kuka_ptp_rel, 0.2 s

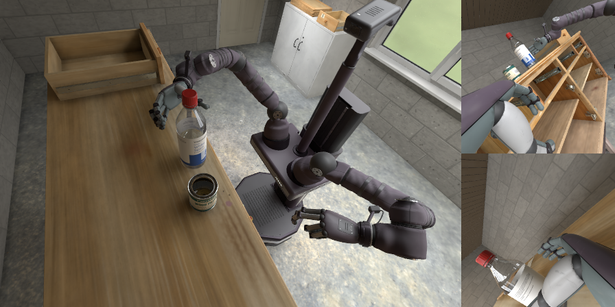R joints 34 38 88 82 -17 21 59, 649 38 553, -8 100 5, 100 8 0, 114, tips 15 -24 137, 21 109 140, 3 109 141, -13 110 136, -28 110 118. L joints -65 -63 -39 108 -27 69 -31, 400 410 326, 35 -36 -87, -61 62 -50, 54, tips 16 -7 140, 24 -77 141, 6 -77 140, -9 -32 70, -22 -32 62. Torso joints 527. Camera 770 497 973, -34 -52 -79, -90 43 10

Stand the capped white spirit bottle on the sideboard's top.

R: PTP_REL {A1 1.30, A2 0.41, A3 1.59, A4 -0.74, A5 -1.24, A6 1.98, A7 0.24}
L: PTP_REL {A1 -0.04, A2 0.01, A3 -0.06, A4 -0.05, A5 -0.01, A6 0.01, A7 -0.03}
L: GRIP(54.4)
